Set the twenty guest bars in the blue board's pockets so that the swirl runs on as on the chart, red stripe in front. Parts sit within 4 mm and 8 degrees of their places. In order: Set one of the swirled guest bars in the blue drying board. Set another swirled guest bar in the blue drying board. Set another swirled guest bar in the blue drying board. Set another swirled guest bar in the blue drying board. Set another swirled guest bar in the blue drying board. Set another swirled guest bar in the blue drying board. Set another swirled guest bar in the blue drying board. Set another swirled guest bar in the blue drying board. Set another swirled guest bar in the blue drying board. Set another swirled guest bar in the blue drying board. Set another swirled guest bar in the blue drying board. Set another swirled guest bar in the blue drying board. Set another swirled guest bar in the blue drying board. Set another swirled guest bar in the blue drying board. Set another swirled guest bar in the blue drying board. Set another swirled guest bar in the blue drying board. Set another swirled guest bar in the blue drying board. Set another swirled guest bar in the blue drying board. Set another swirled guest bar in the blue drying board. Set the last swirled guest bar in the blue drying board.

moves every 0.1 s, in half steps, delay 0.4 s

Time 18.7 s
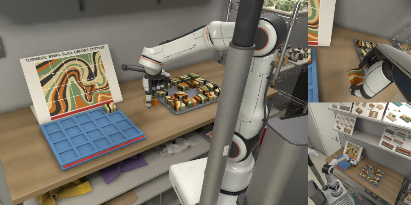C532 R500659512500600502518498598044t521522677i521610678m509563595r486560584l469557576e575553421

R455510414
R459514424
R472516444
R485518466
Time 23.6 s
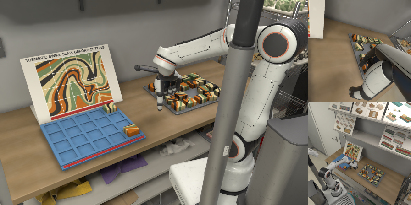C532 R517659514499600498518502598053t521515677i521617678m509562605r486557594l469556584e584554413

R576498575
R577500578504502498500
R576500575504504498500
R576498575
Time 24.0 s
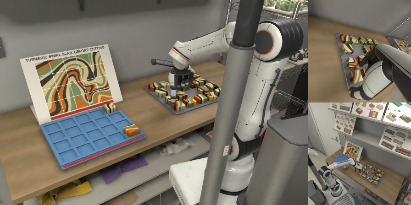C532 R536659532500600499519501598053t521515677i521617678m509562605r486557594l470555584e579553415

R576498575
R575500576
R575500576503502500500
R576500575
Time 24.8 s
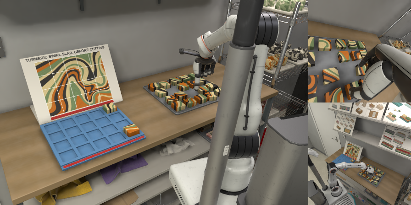C532 R567659563499600499521501598053t521515677i521617678m509562605r486557594l470555584e574554434

R564524565
R548530549
R530532527
R512522511
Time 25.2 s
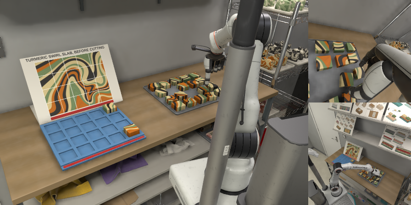C532 R583660580500600499521501598053t521515677i521617678m509562605r486557594l470555584e576557448

R502510501
hold
R498500499501500498500
hold
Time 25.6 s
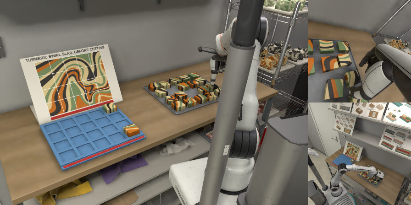C532 R592667589499600499522501597053t521515677i521617678m509562605r486557594l470555584e579562461

hold
R499516494
R499534494t500503500i500497500
R499536494t500505500i500495500
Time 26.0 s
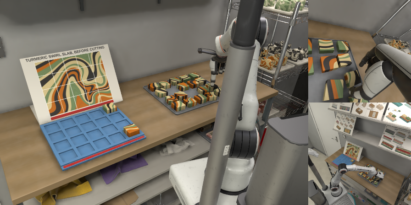C532 R592667589500600500522500597053t521515677i521617678m509562605r486557594l470555584e579562461

R500526497i500495500
R500516497t500504500i500495500
R500508497t500504500i500495500
Rt500504500i501500500
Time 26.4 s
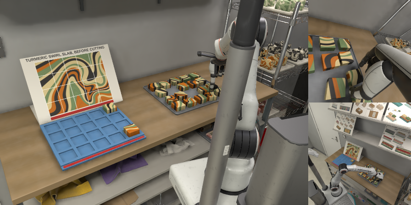C532 R592672589500600500523500597050t521517677i521615678m509562605r486557594l470555584e579563462

Rt500502500i500497500r500500499
Rt500504500i500495500m500500496r500500496l500501497
Rt500503499l501500496
Rt501505499i501493499m500500495r500500496l501501496
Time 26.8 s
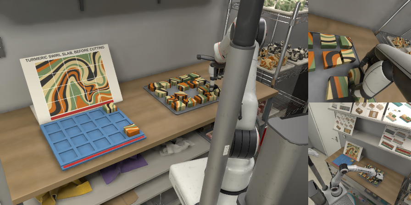C532 R592675589500600500523500597044t521521677i521611678m509562605r486557594l470555584e579564464

Rm500500495r500500496l501501497
Rt500506500r500501496l500501497
R499498494i500495500m500500496r500501497l500501497
hold
R500498497m500501498r500502498
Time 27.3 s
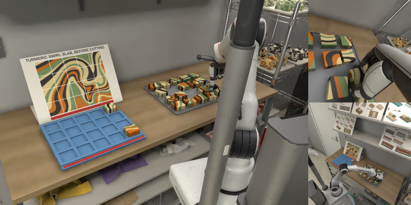C532 R592675589500600500522500597044t522521676i521610678m509562600r486557589l470556580e579564464

hold
hold
R500480497
R498460496
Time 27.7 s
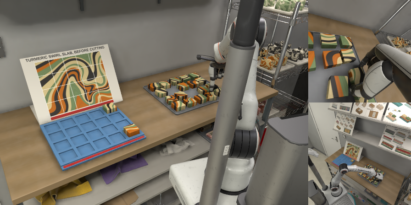C532 R592675588500600500522500597043t521522677i521611678m509562594r486559585l470558577e579563463

R484440488
R464434475
R440448460
R421468448
R410484443
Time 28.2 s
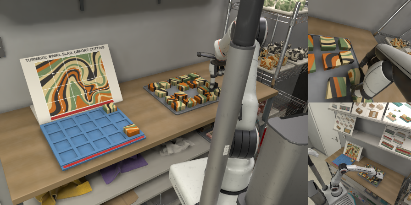C532 R590668587500600500523500597044t521522677i521610678m509563594r486559584l470558576e578561459

R410490440497498500500
R410496440
R409498441
R410500440499498502500
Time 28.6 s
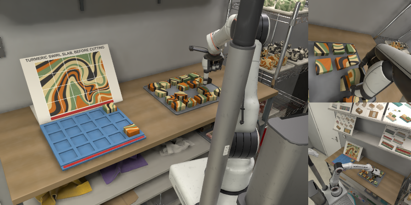C532 R575660578500600501523499597044t521522677i521610678m509563594r486559584l470558576e574557447

R412500441
R412500441
R409500441
R410502440497498500500
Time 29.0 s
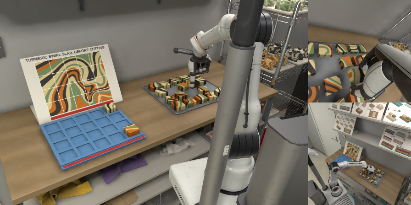C532 R557660566501600501522499598044t521522677i521610678m509563594r486559584l470558576e572555440

R410502440
R410502443
R410500443
R412500441496498502500
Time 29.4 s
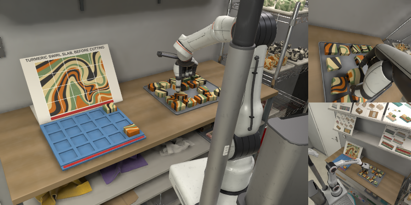C532 R535659552501600501521498598044t521522677i521610678m509563594r486559584l470558576e571554431

R410500440
R410500443
R410500443
R410500443499498502500
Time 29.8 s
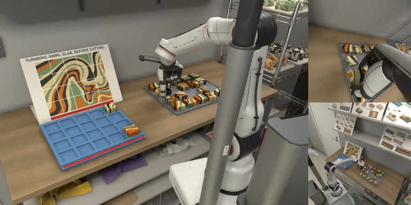C532 R516660540501600501521499598044t521522677i521610678m509563594r486559584l470558576e569553429

R410500443
R410498443
R412500444496498502500
R412500444
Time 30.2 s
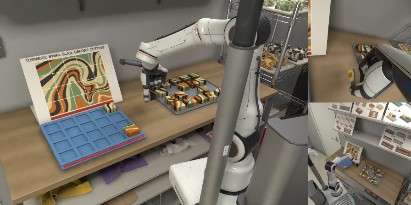C532 R496660527501600501521499598044t521522677i521610678m509563594r486559584l470558576e565554430

R410500443497498500500
R412502441
R413504442499498502500
R420506447
